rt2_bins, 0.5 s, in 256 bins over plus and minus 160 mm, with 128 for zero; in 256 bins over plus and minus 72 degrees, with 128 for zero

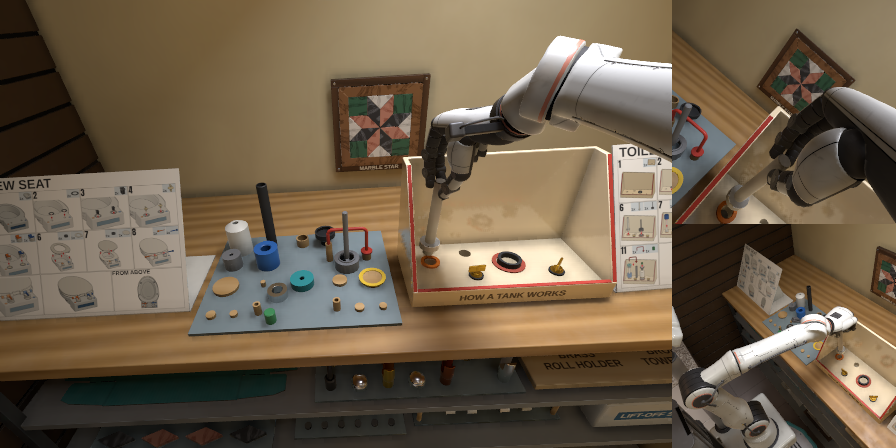R 567 18 232, 26 6 -96, 94 20 27, 13, tips 22 48 176, 34 82 177, 9 82 177, -14 61 79, -31 60 72. Base. Camera -14 215 531, 84 1 -54, -2 -100 -5

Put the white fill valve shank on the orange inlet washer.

0 128 128 122 126 133 128 255 128 128 128 128 128 128 128 128 128 128 128 128 128 128 128 128 128 128
